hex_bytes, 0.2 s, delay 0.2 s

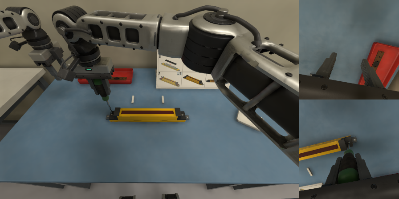R -170 291 297, 0 100 0, -100 0 2, 29. L -399 313 436, 0 100 1, 0 -1 100, 57. Base. Head -2 49. Camera 465, 0 75 66, 100 0 0

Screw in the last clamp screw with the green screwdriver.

7FC80580180680F9C0D338008008008008008007C3800800800800800
